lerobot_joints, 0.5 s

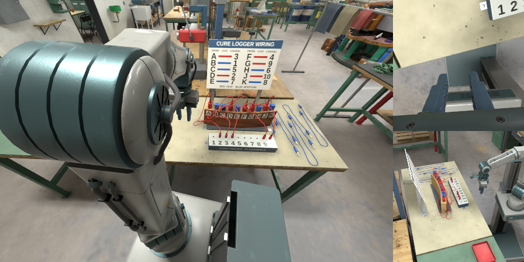R joints 51 -5 -32 115 -3 69 8, 90 -348 288, 0 -1 -100, -100 -1 0, 28. Torso joints 529. Base. Head -77 47. Camera -58 73 680, 15 -66 -73, -97 -22 0
{"j1.pos": 51.4, "j2.pos": -5.4, "j3.pos": -31.5, "j4.pos": 115.5, "j5.pos": -3.0, "j6.pos": 68.7, "j7.pos": 7.9, "grip.pos": 26, "t1.pos": 529.0, "forward.pos": 0.0, "left.pos": 0.0, "turn_left.pos": 0.0, "pan.pos": -77.0, "tilt.pos": 47.0}

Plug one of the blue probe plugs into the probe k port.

{"j1.pos": 51.4, "j2.pos": -5.4, "j3.pos": -31.6, "j4.pos": 115.5, "j5.pos": -2.9, "j6.pos": 68.7, "j7.pos": 7.8, "grip.pos": 26, "t1.pos": 529.0, "forward.pos": -142.9, "left.pos": -13.0, "turn_left.pos": 10.8, "pan.pos": -77.0, "tilt.pos": 47.0}
